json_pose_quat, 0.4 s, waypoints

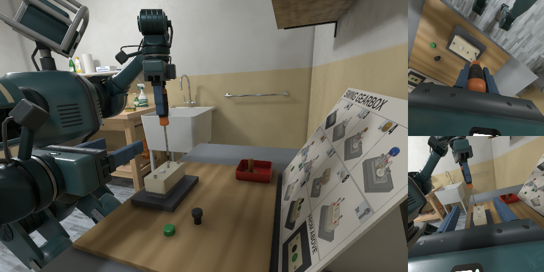R 411 -263 1051, 17 99 0, 99 -17 0, 76. L 415 -54 1087, -2 -1 -100, -21 98 0, 29. Base. Camera 641 -580 1159, -20 94 -26, 98 20 -6
{"right": {"position": [0.411, -0.263, 1.051], "rotation": [0.456, -0.542, -0.455, -0.540], "gripper": 0.076}, "left": {"position": [0.415, -0.054, 1.087], "rotation": [0.009, 0.105, -0.994, 0.002], "gripper": 0.029}, "base": [0.000, 0.000, 0.000]}

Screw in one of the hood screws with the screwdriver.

{"left": {"position": [0.416, -0.057, 1.087], "rotation": [0.007, 0.536, -0.844, 0.009], "gripper": 0.001}}
